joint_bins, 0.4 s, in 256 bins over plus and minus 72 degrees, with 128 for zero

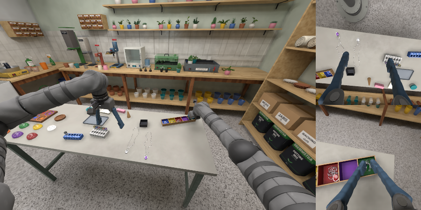R joints 66 5 -52 34 54 -61 -161, 845 -133 25, 59 8 -81, 34 -93 16, 14. L joints 89 66 -78 110 137 -125 87, 475 360 210, 0 0 -100, 0 100 0, 124. Camera 107 17 626, 81 16 -56, 19 -98 0

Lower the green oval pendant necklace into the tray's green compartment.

129 130 129 133 129 123 131 29 128 128 128 128 128 128 128 255
